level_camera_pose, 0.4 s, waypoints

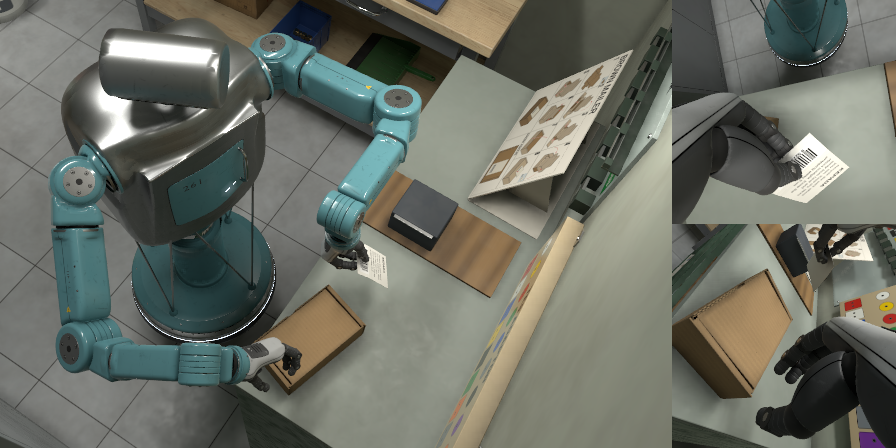R -19 1238 320, 27 93 -26, 75 -4 66, 40, tips 15 20 124, 21 74 125, 4 75 125. L 145 1192 554, 69 72 0, 72 -69 0, 0, tips 15 -42 124, 21 -53 125, 4 -53 125. Base. Camera 2209, 7 88 47, 100 -8 0
R495809330527593474575496566040t500500500i500500500m500500500 L536798388569572500572431500000t500500500i500500500m500500500 B500500500

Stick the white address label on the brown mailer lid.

R495809330527593474575496566039 L521801373569565469559424472001t500493498i500504498m500503498
